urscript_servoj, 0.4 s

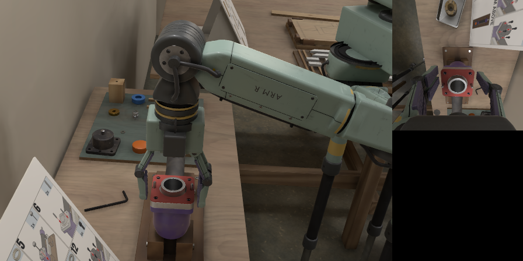R joints -70 107 73 92 72 106 83, 697 181 173, 0 0 -100, 94 -34 0, 81. Torso joints 581. Camera 898 758 666, -32 -79 -52, -94 34 6
servoj([-1.2176, 1.8594, 1.2750, 1.6082, 1.2587, 1.8433, 1.4403])
rq_move(82)
set_torso([0.581])

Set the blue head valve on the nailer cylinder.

servoj([-1.2115, 1.8735, 1.2636, 1.5932, 1.2470, 1.8570, 1.4413])
rq_move(139)
